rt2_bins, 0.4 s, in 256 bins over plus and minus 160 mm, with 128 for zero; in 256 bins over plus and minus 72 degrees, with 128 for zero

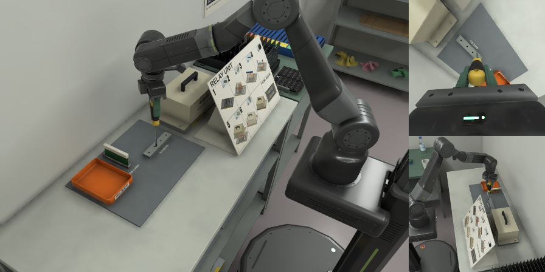R 634 171 206, 0 0 -100, -79 62 0, 32. Base. Camera 74 901 934, 34 -66 -68, -87 -50 5

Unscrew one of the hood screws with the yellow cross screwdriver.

0 127 56 136 128 128 167 204 128 128 128
